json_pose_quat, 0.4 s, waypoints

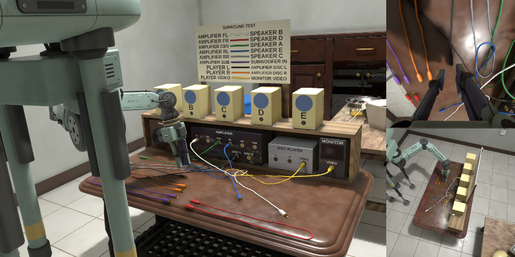R 700 52 67, -4 -22 -98, 98 -18 0, 23. Base. Camera -380 -588 562, 85 45 -28, 45 -89 -8
{"arm": {"position": [0.700, 0.052, 0.067], "rotation": [0.070, 0.765, 0.635, -0.085], "gripper": 0.023}, "base": [0.000, 0.000, 0.000]}

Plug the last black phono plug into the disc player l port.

{"arm": {"position": [0.696, 0.043, 0.021], "rotation": [0.071, 0.751, 0.651, -0.084]}}
